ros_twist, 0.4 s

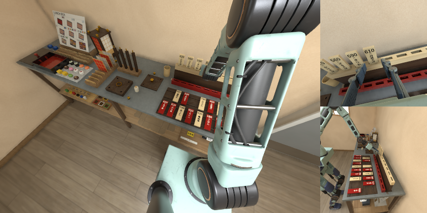R 672 91 219, 83 0 -56, 0 -100 1, 55. Base. Camera -16 161 718, 49 20 -85, 38 -92 0

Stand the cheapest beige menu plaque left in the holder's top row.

twist: {linear: {x: -0.078, y: -0.100, z: 0.016}, angular: {x: -0.03, y: 0.67, z: 0.05}}
gripper: {position: 0.055}
cmd_vel: {linear: {x: 0.000, y: 0.000}, angular: {z: 0.000}}
